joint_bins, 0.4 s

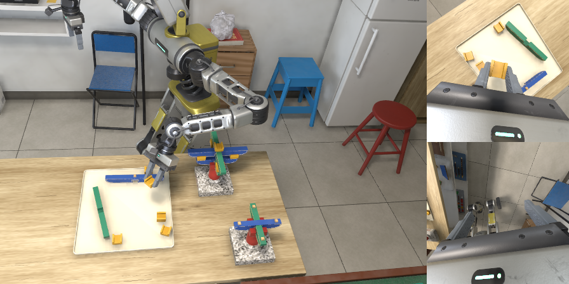R joints 133 57 -111 108 -64 98 -131, 387 -259 343, 0 0 -100, 0 -100 0, 110. L joints 74 102 -81 121 69 -59 43, 386 471 180, 47 14 -87, 29 -96 0, 32. Torso joints 391. Base. Camera 751 1262 1204, -44 -58 -69, -84 53 10

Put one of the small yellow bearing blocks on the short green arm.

127 128 128 129 127 127 128 255 145 163 123 112 144 122 114 51 130 128 128 128
